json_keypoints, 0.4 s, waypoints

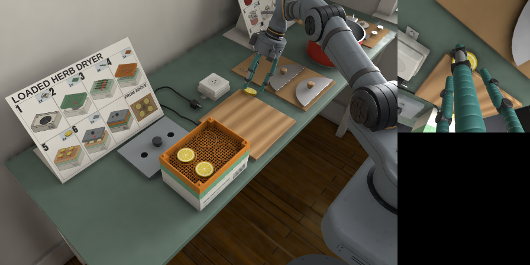R 652 -259 44, 9 31 -95, -17 -93 -32, 63. Base. Camera 104 610 888, 46 -48 -74, -72 -69 0
{"arm": {"points": [641.2, -296.4, 157.5, 658.7, -220.6, 57.1, 644.8, -298.1, 30.6]}, "base": [0.0, 0.0, 0.000]}

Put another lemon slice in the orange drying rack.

{"arm": {"points": [640.3, -291.3, 139.1, 658.4, -214.6, 39.3, 644.8, -292.9, 12.1]}, "base": [-0.1, 0.0, 0.000]}
